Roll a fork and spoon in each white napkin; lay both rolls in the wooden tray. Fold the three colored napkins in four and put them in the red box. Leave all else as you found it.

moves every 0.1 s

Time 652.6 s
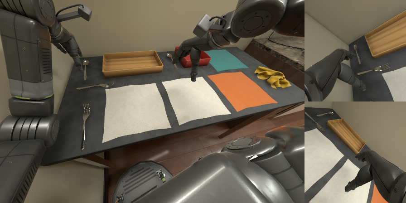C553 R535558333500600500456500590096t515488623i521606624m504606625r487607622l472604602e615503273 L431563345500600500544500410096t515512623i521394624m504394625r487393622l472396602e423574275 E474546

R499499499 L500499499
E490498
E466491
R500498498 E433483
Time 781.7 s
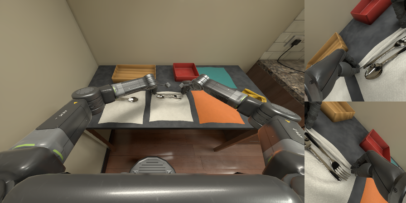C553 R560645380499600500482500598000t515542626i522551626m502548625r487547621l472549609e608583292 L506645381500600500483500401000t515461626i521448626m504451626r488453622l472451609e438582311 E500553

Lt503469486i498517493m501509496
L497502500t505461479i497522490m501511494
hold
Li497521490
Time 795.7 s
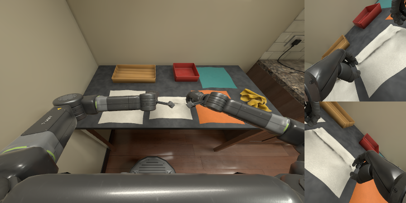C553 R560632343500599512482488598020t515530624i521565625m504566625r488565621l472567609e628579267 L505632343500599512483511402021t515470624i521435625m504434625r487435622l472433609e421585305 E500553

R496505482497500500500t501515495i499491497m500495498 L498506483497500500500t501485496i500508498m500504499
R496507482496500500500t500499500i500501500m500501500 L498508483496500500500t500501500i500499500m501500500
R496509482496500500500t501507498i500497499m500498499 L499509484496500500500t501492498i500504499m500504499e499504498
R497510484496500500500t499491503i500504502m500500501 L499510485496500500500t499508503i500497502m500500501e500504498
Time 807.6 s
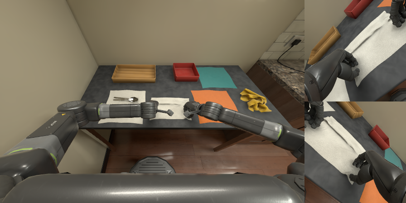C553 R559645334499600500482499598031t514524625i521569626m504570625r487570622l472572610e627582265 L505646335500600500483500401015t516466623i521437624m504435624r487435622l473433610e422592302 E500553

Li500490502m499495501
Lt500509501i500492501m499496501r500498500
Lt499509501i501492501
Lt499508501m500498501
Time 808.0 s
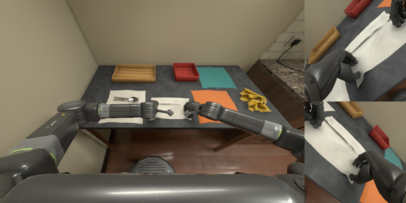C553 R559645334500600500482500598030t515524625i521569626m504570625r487570622l472572610e627582265 L505645335500600500483500401029t515474624i521430625m504430625r487430622l473428610e422592302 E500553

Rt501505500i500495500m500495500r500495500l500495500 Lt500498501i500502501m500503501r500505500l500504500
Rt501506500i500494500 Lt500496500i500504500m500505500l500505500
R499502500i500494500m500495500r500495500l501495500 L498502500t500495500i500505500m500505500r500505500l500505500
Rt500506500i500494500m500495500r500495500l501494500 Lt500495500i500506500m500506500r500505500l500506500
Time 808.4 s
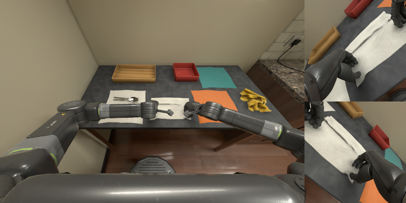C553 R559645334499600500482500598022t515528625i521564626m504565625r487566622l472568610e627582265 L505645335500600500483500401025t515473624i521432626m504434625r487434622l472432610e422592302 E500553

Rt500505500i500494500m500495500r500495500l500494500 Li500505500m500505500r500505500l500506500
R499501500t500506500i500493500m500495500r500494500l500494500 L499503500t500496500i500506500m500506500r500505500l500506500
Rt500506500i500493500m500495500r500494500l500494500 Lt500495500i500506500m500506500r500505500l500506500
Rt500506500i500493500m500495500r500494500l500494500 Lt500494500i500506500m500506500r500505500l500506500
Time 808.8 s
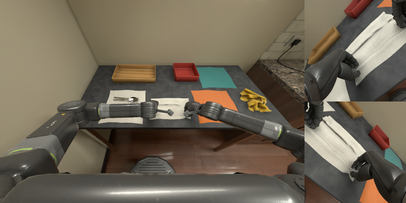C553 R559645334500600500482500598010t515534625i521557626m504559626r487559622l472561610e627582265 L505645335500600500483500401014t515469625i521439626m504440626r487440622l472439610e422592302 E500553

R499502500t500506500i500493499m500494500r500494500l500494500 L498502500t500494500i500506500m500506500r500506500l500506500
Rt500506500i500492498m500494500r500494500l500494500 Lt500493500i500506500m500506500r500506500l500506499
Rt500507499m500494499r500494500l500494499 Lt500492499i500506499m500506499r500506500l501506499
Rt500503499m500494499r500494500l501495499 Lt500492499i500507499m500506499r500506500l501505500
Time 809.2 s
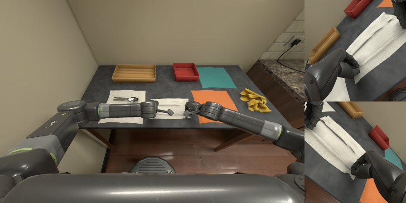C553 R558645334499600501482499598000t514539626i521550626m504551626r487551622l472552609e627583265 L505645335500600500483500401000t515462625i521448626m504449626r487448622l472448609e422592302 E500553

Rt501508497m500498499 Lt500492499m500505500
Rt503522492i498489496m500496498 Li500505499
R500502499t504534484i498482492m501493495 Lt501486495i499507497m501503498
Rt505538480i498479490m501491495 Lt503472489i498515494m501507496
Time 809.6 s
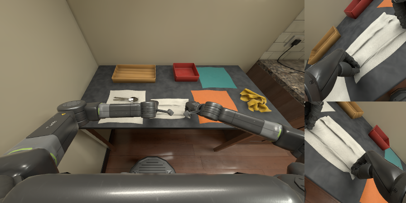C553 R558645334499600501482499598000t514541625i520551626m504550625r487547622l473549609e627583265 L505645335500600500483500401000t515461626i522449626m504452626r487452622l473451609e422592302 E500553

Lt505461480i497521490m501511494r500501500
R500502500t506531483 Lt505461480i497522490
hold
L499502499
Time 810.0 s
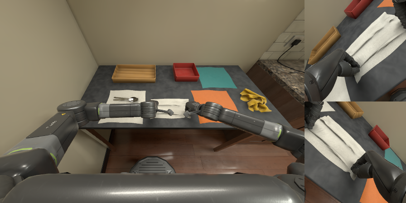C553 R558645334499600501482499598000t513546623i521548625m505550625r487546622l473549609e627583265 L505645335500600500483500401000t515460625i521449626m508451626r487453622l473451609e422592302 E500553

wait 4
L499503499
hold
hold
R500503500
hold
R500502499
L499502499
hold
hold
hold
R500498500 L499499500
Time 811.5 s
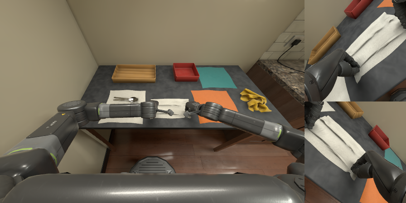C553 R559645334500600501482499598000t513546623i521548625m505550625r487546622l473549609e627583265 L505645335500600500483500401000t515460625i521449626m508451626r487453622l473451609e422592302 E500553

R500495501 L498496501
R500492502 L499492502
R499490502 L499490502
R499489501 L499489501
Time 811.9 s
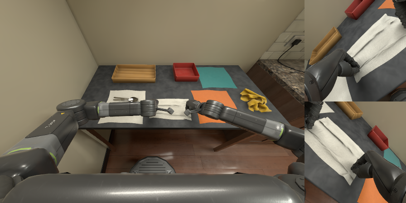C553 R559643334499600500482500598000t513547623i521548625m505550625r487546622l473549609e627582265 L505642336500600500483500401000t515459625i521449626m508452626r487453622l473451609e421591302 E500553

R499490501 L498490500
R499490501 L499490500
R499490501t503508497i499495498m500497498r500504500l500503500 L499490501
R499489501l500504500 L499490501
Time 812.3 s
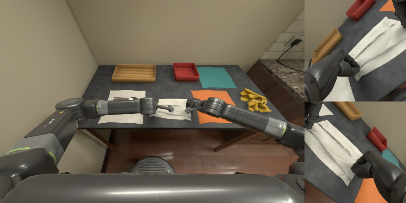C553 R559639335499600500482500598000t513546623i521550625m505551626r487547622l473549609e628580266 L505639336500600500483500401000t515459625i521449626m508452626r487453622l473451609e421590303 E500553

R499490501t504512496i499492497m500496498 L499490501
R499493500t503514495i499490496m500495498
Rt502507497i500494498m500497499
Rt501500499i500498499m499499499 L499499499
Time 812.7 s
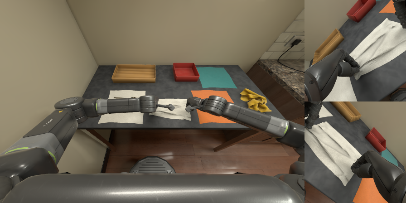C553 R559637335500600500482500598000t513546623i522551626m504551626r487550622l473553609e628580266 L505637337500600500483500401000t515459625i521449626m508452626r487453622l473451609e421589304 E500553

Rt501497500i500499500m499500500
Rt501499500
Rt501501499i500498499
hold
Rm500499499
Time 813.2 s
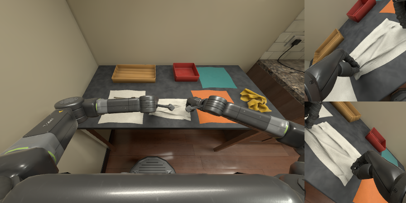C553 R559637335499600500482499598000t513544623i522551626m503551626r487550622l473553609e628580266 L505637337500600500483500401000t515459625i521449626m508452626r487453622l473451609e421589304 E500553

Rt501501500i500499500r500501500
R498500499t501494501i501505501m500505500r500507500l499506501
R498501498t500483501i500514501m500515501r500514500l498514501
R497502497t500477501i501520501m500520502r500517500l500518500
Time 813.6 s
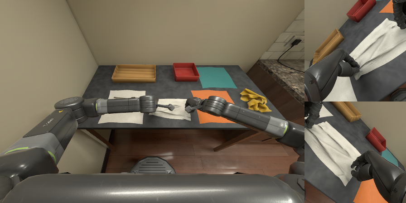C553 R558638335500600500482500598012t514533624i523560627m503561626r487561622l471563610e628580266 L505637337500600500483500401000t515459625i521449626m508452626r487453622l473451609e421589304 E500553

R497502496t500483500i500518500m501514500r501511499
R497502496i499509499m501508499r500509500l501509499
R498502496r500505500
R497503496t501499500i499500499l500502500
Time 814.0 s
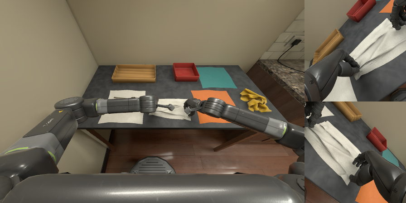C553 R558639334499600500482499598037t514521624i522573626m504572625r488572622l472574609e628581266 L505637337500600500483500401000t515459625i521449626m508452626r487453622l473451609e421589304 E500553

R497503496
R497503496t501501501i499499500
R498502496
R498501496
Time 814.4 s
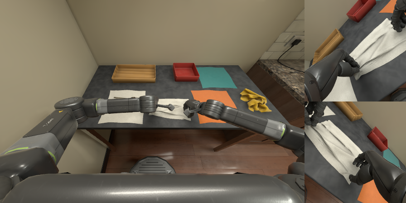C553 R557640333499600500482500598036t515521624i521572626m504572625r488572622l472574609e628581265 L505637337500600500483500401000t515459625i521449626m508452626r487453622l473451609e421589304 E500553

R498501497
hold
hold
hold
R499502499
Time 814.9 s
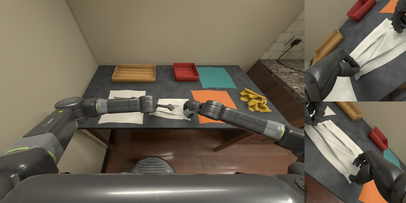C553 R557641332499600500482499598036t515522625i521572626m504572625r488572622l472574609e627582265 L505637337500600500483500401000t515459625i521449626m508452626r487453622l473451609e421589304 E500553

R499506499
R499509499
R499509499
R499505499
